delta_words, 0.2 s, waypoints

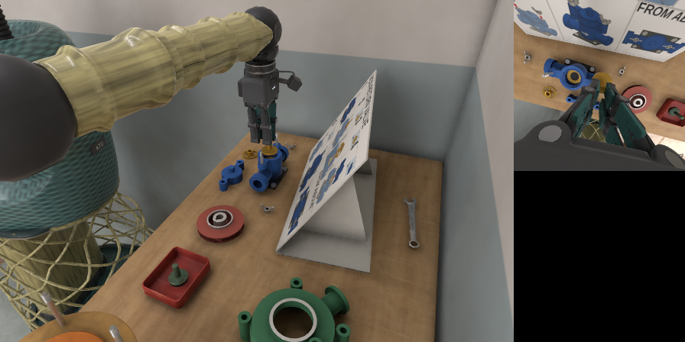R -2 396 708, 0 100 0, -40 0 -92, 11. Camera 569, -2 58 82, 100 4 0

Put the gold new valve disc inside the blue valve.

R right 1 down 2 away 53 tipaway 1 close 11
